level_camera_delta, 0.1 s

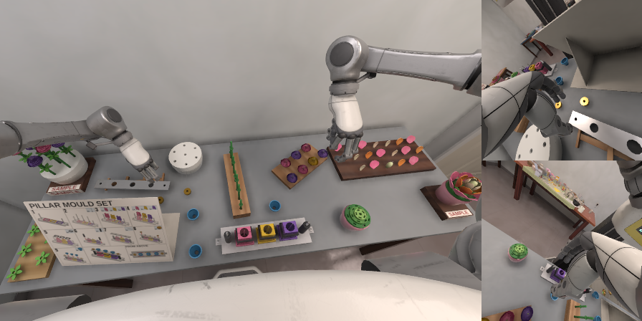R 277 444 355, 0 100 0, 11 0 -99, 58, tips 13 14 134, 26 88 136, 7 88 135, -11 44 71. L -357 655 387, 4 100 3, -74 1 67, 56, tips 13 -15 134, 26 -86 136, 7 -87 135, -11 -43 72. Base. Head -6 55. Camera 785, 0 82 57, 100 0 0

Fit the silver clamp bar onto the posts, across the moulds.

R500500500500500500501t499499500i500500500r500500500 L468512506496528506501t500500500i500500500m500500500r500500500 B500500500
